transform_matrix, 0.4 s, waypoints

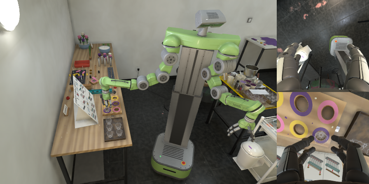R 278 -660 90, 0 -1 -100, 68 74 0, 45, tips 18 -30 146, 18 31 147, -18 31 147, -18 -30 147. L 353 394 188, 0 0 -100, 0 -100 0, 126, tips 18 74 147, 18 -74 147, -18 -74 147, -18 74 147. Base. Camera 1355 -56 1122, -78 -23 -58, -31 95 4
right matrix: -0.736 0.677 0.003 0.278 0.677 0.736 -0.007 -0.660 -0.007 -0.003 -1.000 0.090; gripper: 0.045; thumb: 0.018 -0.030 0.146; index: 0.018 0.031 0.147; middle: -0.018 0.031 0.147; ring: -0.018 -0.030 0.147
left matrix: 1.000 0.000 -0.002 0.353 0.000 -1.000 0.002 0.394 -0.002 -0.002 -1.000 0.188; gripper: 0.126; thumb: 0.018 0.074 0.147; index: 0.018 -0.074 0.147; middle: -0.018 -0.074 0.147; ring: -0.018 0.074 0.147
base: 0.000 0.000 0.000

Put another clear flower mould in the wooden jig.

right matrix: -0.923 0.384 0.002 0.338 0.384 0.923 -0.001 -0.623 -0.002 0.000 -1.000 0.110; thumb: 0.018 -0.031 0.146; middle: -0.018 0.032 0.147; ring: -0.018 -0.031 0.147
left matrix: 1.000 0.000 -0.001 0.353 0.000 -1.000 0.001 0.394 -0.001 -0.001 -1.000 0.188
